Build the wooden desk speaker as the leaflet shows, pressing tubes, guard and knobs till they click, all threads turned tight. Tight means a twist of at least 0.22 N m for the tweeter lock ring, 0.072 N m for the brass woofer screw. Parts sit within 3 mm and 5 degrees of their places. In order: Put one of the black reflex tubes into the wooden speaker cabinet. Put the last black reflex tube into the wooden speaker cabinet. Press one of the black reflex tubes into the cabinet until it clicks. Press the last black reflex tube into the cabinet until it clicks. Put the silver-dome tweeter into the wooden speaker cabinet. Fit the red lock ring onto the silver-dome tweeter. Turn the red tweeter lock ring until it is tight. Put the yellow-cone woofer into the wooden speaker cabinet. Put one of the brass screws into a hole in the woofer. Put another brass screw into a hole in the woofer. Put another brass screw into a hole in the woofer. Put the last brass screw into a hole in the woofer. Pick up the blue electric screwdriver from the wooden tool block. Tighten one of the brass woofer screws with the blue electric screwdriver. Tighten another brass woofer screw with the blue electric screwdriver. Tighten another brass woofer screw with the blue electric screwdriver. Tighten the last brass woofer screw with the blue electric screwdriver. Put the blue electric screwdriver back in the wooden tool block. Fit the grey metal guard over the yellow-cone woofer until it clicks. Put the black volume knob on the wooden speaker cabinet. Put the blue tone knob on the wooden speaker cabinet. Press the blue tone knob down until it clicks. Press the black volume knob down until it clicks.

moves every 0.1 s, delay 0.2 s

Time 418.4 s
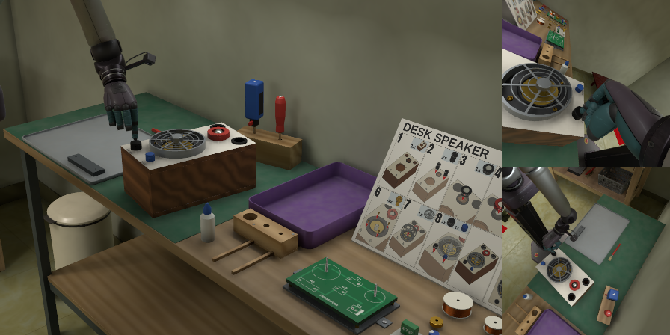C526 R428668638515598485531481407000t521544580i518547624m506544574r490541566l477539560e389541645

R499515499i499501500
R499519499
R499519500
R498517500i500501500
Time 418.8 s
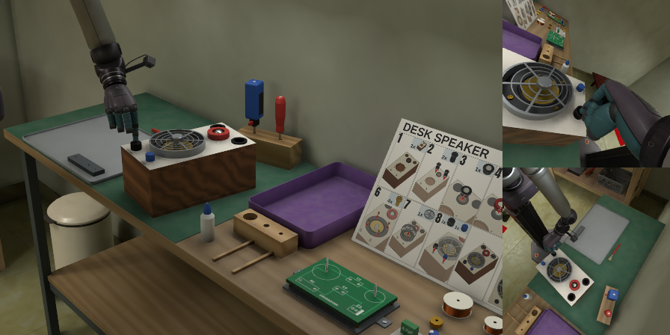C526 R428669638516597484530480407000t521544580i518546624m506544574r490541566l477539560e390543646

R498511500
R499504500
R499503500t500501500i499502501
Ri499502501
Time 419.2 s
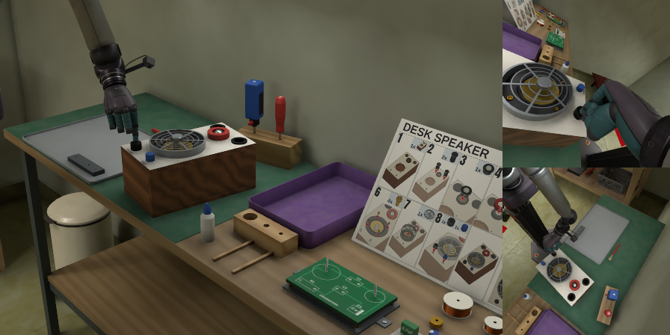C526 R428669638517597484530479407000t521543580i518545623m506544574r490541566l477539560e390543646

Ri499503501
Ri499505501
hold
R498502498
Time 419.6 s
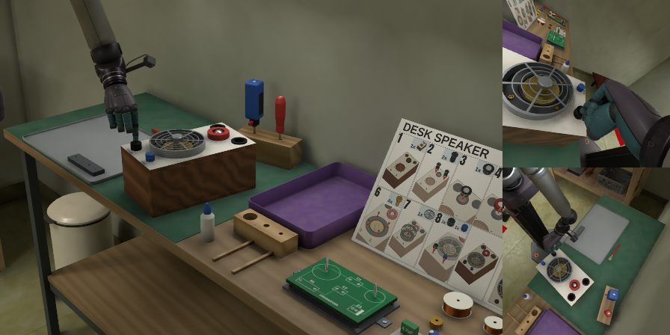C526 R428669638515598484531480407000t521544580i517547624m506544574r490541566l477539560e390543645

R496492498502500498500i499506502
R494481496505500495500i499505501
R489469494508499489500i499503501
R484465492511498485500i500498499
R479465491512498483500i501496499
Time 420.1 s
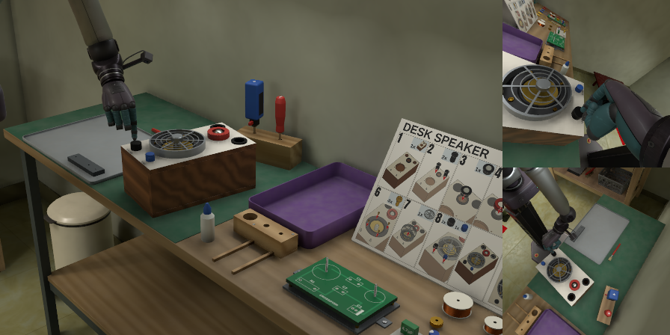C526 R427665638519597488530482406000t521544580i517551625m506544574r490541566l477539560e388540644

R477466490512498482500i500497499
R475467490512498482500i500499500
R475468490513498482500
R476470490512498483500
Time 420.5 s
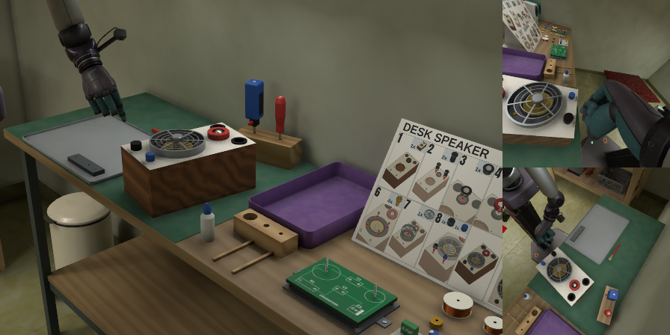C526 R421653636539592502530490405000t521544580i517548624m506544574r490541566l477539560e376527639

R478473490511499484500
R482479492509499487500
R487484494507499491500
R493491496504499495500
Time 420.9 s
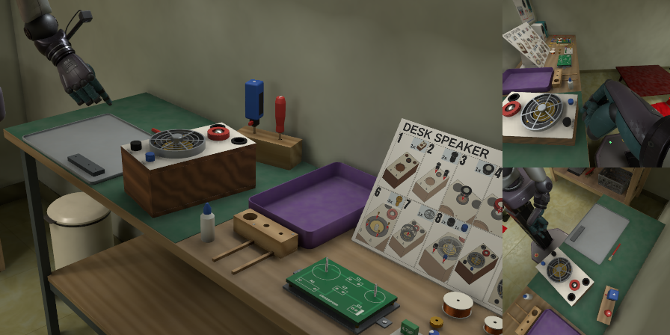C526 R413642633556581516530497405000t521544580i517548625m506544574r490541566l477539560e363519633

hold
hold
hold
hold
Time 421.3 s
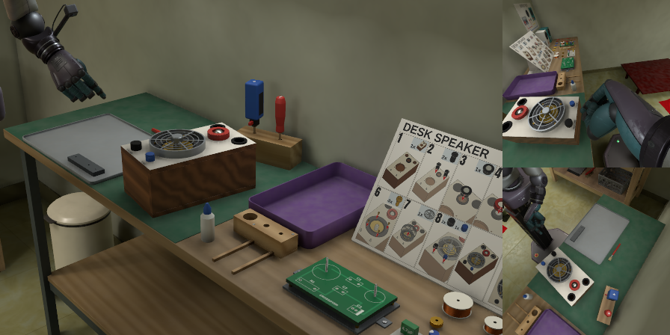C526 R411639632561577520531500405000t521544580i517548625m506544574r490541566l477539560e358516630

hold
hold
R500500498
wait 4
Rt499500508i499508502m500500504
Rt498491529i499527504m499502520r500498513l501498505
Rt495467542i501544502m498522542r498509538l501500526
Rt495449534i503544500m498555545r497545554l497525546
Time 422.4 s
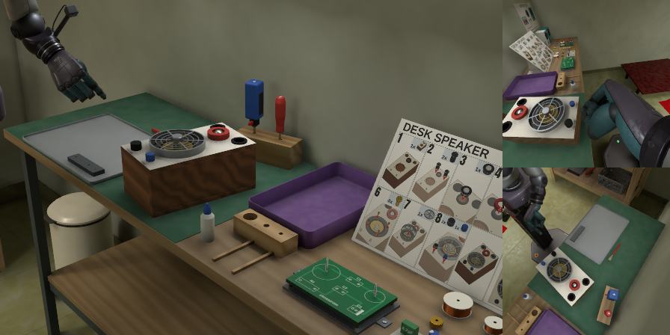C526 R411639632561577520531500405000t521544582i517549625m506544575r490541566l477539560e358516630

Rt496454516i504536496m499553530r496565541l493560539
Rt498471501i504522495m500541509r499550519l492561518
Rt500488498m500519500r501525500l497542497
Rr501511498l501515495
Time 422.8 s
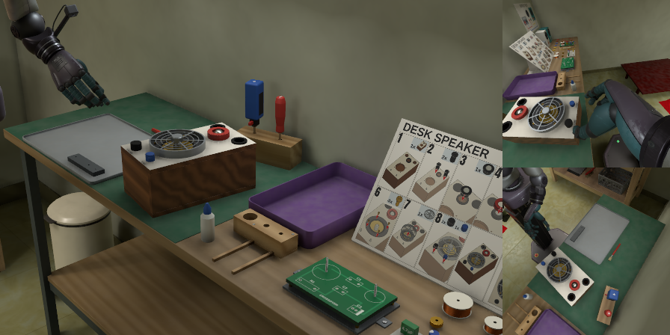C526 R411639632561577520531500405077t515500625i519595627m504588625r487576622l474560606e358516630

Ri500503499l502506497
Rl501503498
hold
hold
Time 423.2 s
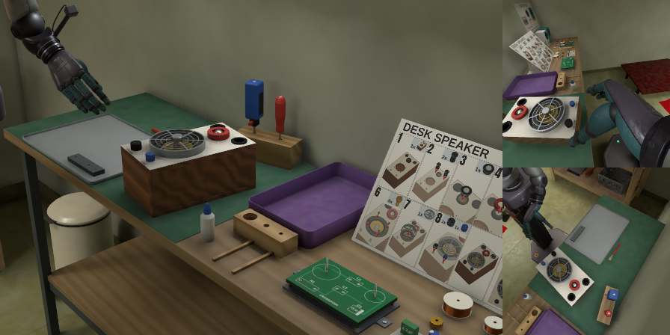C526 R411639632561577520531500405096t515488623i521603625m504606625r488604622l471602604e358516630

hold
hold
hold
hold
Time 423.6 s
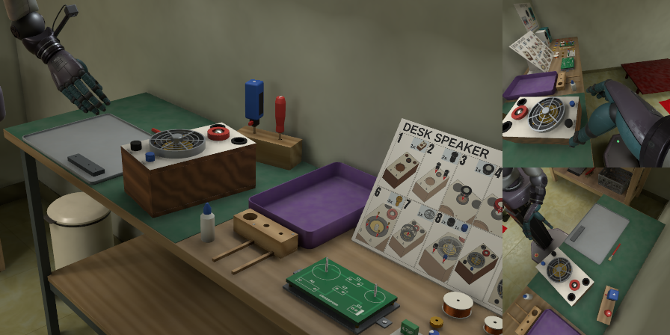C526 R411639632561577520531500405096t515488623i521605625m504607625r488606622l473602604e358516630

hold
hold
hold
hold
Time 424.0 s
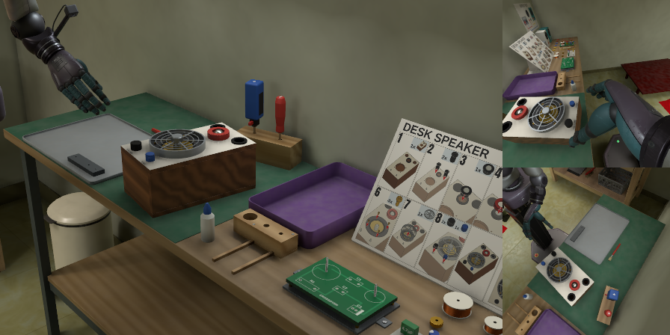C526 R411639632561577520531500405096t515488623i521605625m504607625r488606622l473602604e358516630

done
